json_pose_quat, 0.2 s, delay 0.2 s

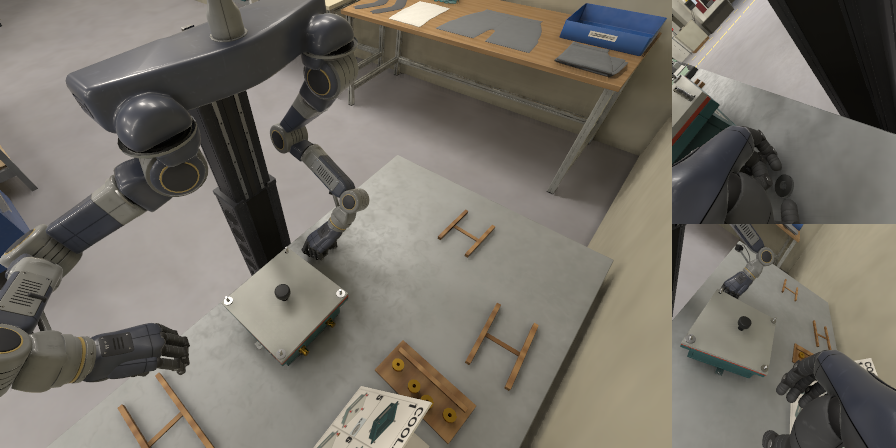R 266 -436 322, 0 -1 -100, 26 97 -1, 40, tips 15 19 124, 21 74 126, 4 74 125, -13 75 122, -28 76 109. L 134 58 -4, 0 0 -100, 42 91 0, 20, tips 17 -23 106, 17 -72 107, 7 -44 75, -10 -40 66, -21 -39 59. Base. Camera 654 -360 916, -47 45 -76, 73 68 -5
{"right": {"position": [0.266, -0.436, 0.322], "rotation": [0.000, 0.132, 0.991, -0.003], "gripper": 0.040, "thumb": [0.015, 0.019, 0.124], "index": [0.021, 0.074, 0.126], "middle": [0.004, 0.074, 0.125], "ring": [-0.013, 0.075, 0.122], "little": [-0.028, 0.076, 0.109]}, "left": {"position": [0.134, 0.058, -0.004], "rotation": [0.001, 0.216, 0.976, 0.000], "gripper": 0.020, "thumb": [0.017, -0.023, 0.106], "index": [0.017, -0.072, 0.107], "middle": [0.007, -0.044, 0.075], "ring": [-0.010, -0.040, 0.066], "little": [-0.021, -0.039, 0.059]}, "base": [0.000, 0.000, 0.000]}

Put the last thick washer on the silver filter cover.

{"right": {"middle": [0.004, 0.073, 0.125], "little": [-0.028, 0.077, 0.109]}, "left": {"position": [0.134, 0.058, -0.005], "rotation": [0.001, 0.216, 0.976, 0.001], "gripper": 0.012, "thumb": [0.017, -0.027, 0.106], "index": [0.017, -0.064, 0.108], "middle": [0.006, -0.044, 0.075]}}
